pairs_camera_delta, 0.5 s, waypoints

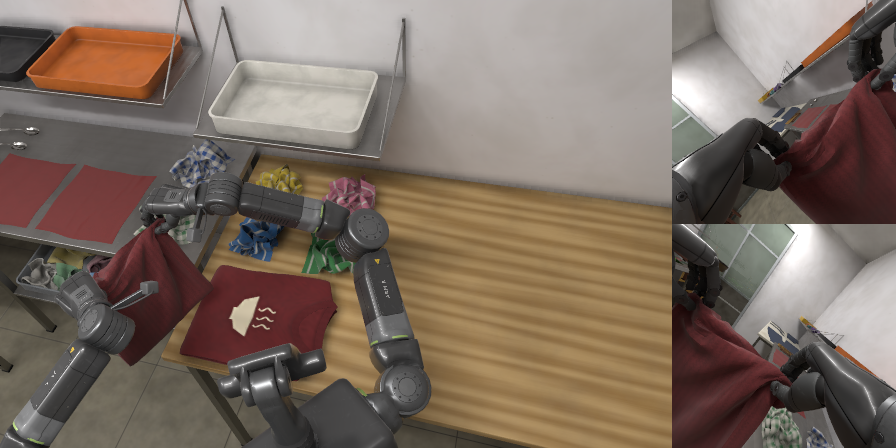R -399 5 1283, -39 49 78, -89 -41 -19, 1, tips 24 43 122, 21 62 126, 5 56 125, -13 53 122, -28 54 109. L -502 149 1181, -25 28 93, 64 76 -6, 2, tips 12 -42 122, 22 -59 126, 4 -60 126, -13 -53 122, -28 -54 109. Base. Camera 1293, -10 -62 -78

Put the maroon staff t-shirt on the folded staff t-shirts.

R: position x=-19 y=-32 z=+79 rotation rx=-0.8 ry=-10.8 rz=-9.6 grip=-1 thumb thumb_x=-6 thumb_y=+19 thumb_z=-9 index index_x=-1 index_y=-17 index_z=-6 middle middle_x=+0 middle_y=-5 middle_z=-2 ring ring_x=+0 ring_y=+0 ring_z=+0 little little_x=+0 little_y=+0 little_z=+0 | L: position x=+41 y=-17 z=+59 rotation rx=+0.2 ry=-7.4 rz=-7.3 grip=-2 thumb thumb_x=+5 thumb_y=-19 thumb_z=-9 index index_x=-2 index_y=+14 index_z=-5 middle middle_x=+0 middle_y=+9 middle_z=-4 ring ring_x=+0 ring_y=+0 ring_z=-1 | base forward=+0 left=+0 turn_left=+0.0
